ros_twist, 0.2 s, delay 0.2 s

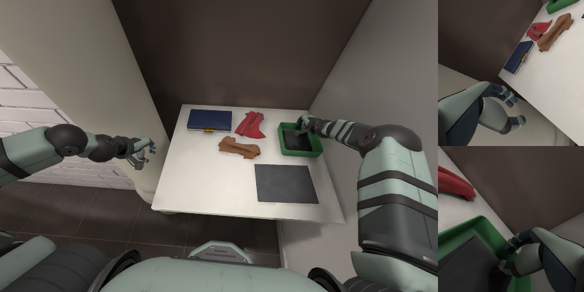R 707 -345 53, 24 0 -97, 97 -1 24, 20, tips 13 23 104, 20 55 106, 5 56 105, -8 34 55. L 432 287 152, 0 0 -100, -98 19 0, 26, tips 13 -20 104, 20 -58 105, 5 -59 105, -8 -33 56. Base. Head 5 54. Camera 127 6 670, 58 5 -81, 8 -100 0

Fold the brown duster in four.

right_twist: {linear: {x: -0.003, y: 0.001, z: 0.026}, angular: {x: 0.04, y: 0.03, z: 0.00}}
right_gripper: {position: 0.020}
right_thumb: {thumb_x: 0.000, thumb_y: 0.000, thumb_z: 0.000}
right_index: {index_x: 0.000, index_y: 0.000, index_z: 0.000}
right_middle: {middle_x: 0.000, middle_y: 0.000, middle_z: 0.000}
right_ring: {ring_x: 0.000, ring_y: 0.000, ring_z: 0.000}
left_twist: {linear: {x: 0.000, y: 0.000, z: 0.000}, angular: {x: 0.00, y: 0.00, z: 0.00}}
left_gripper: {position: 0.027}
left_thumb: {thumb_x: 0.000, thumb_y: 0.000, thumb_z: 0.000}
left_index: {index_x: 0.000, index_y: 0.000, index_z: 0.000}
left_middle: {middle_x: 0.000, middle_y: 0.000, middle_z: 0.000}
left_ring: {ring_x: 0.000, ring_y: 0.000, ring_z: 0.000}
cmd_vel: {linear: {x: 0.000, y: 0.000}, angular: {z: 0.00}}
head: {pan: 0.00, tilt: 0.00}
